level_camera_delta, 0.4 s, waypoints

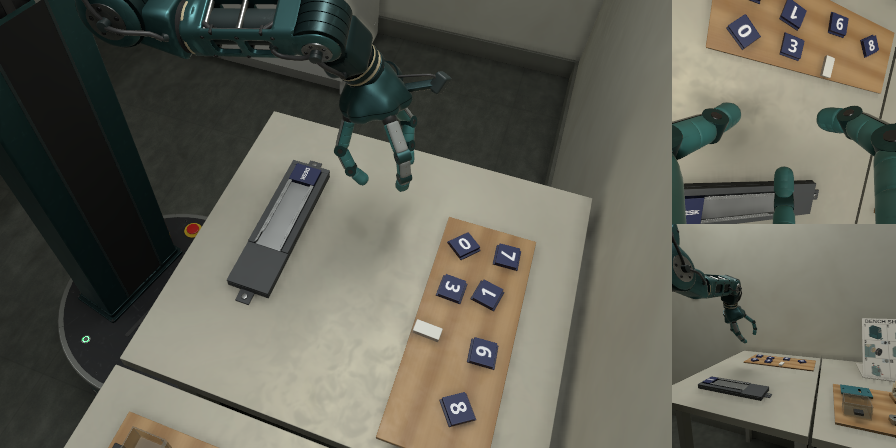R 77 678 584, 22 89 -40, -61 -19 -77, 69, tips 0 -49 153, 34 20 153, -34 20 153. Camera 1606, 0 81 59, 100 0 0

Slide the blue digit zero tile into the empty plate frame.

R593460493480496491463t500522495i477487492m523487492
